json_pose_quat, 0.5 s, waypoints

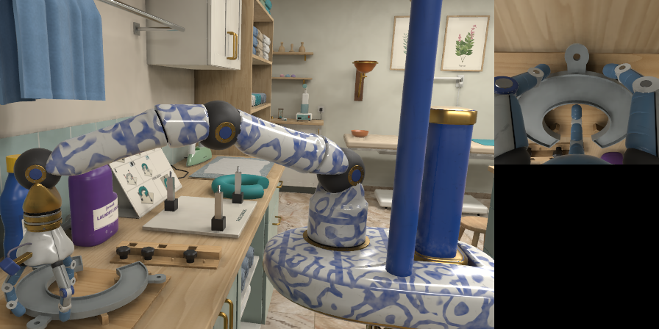R 584 355 46, 0 0 -100, 87 -49 0, 82, tips 0 -49 147, 43 25 147, -42 25 147. Base. Camera 121 964 452, 16 -97 -20, -98 -17 2
{"arm": {"position": [0.584, 0.355, 0.046], "rotation": [0.001, 0.862, 0.506, -0.003], "gripper": 0.082, "thumb": [0.000, -0.049, 0.147], "index": [0.043, 0.025, 0.147], "middle": [-0.042, 0.025, 0.147]}, "base": [0.000, 0.000, 0.000]}

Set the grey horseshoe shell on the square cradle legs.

{"arm": {"position": [0.584, 0.355, 0.035], "rotation": [0.000, 0.862, 0.506, -0.002], "gripper": 0.069, "thumb": [0.000, -0.042, 0.146], "index": [0.032, 0.019, 0.147], "middle": [-0.041, 0.024, 0.147]}}
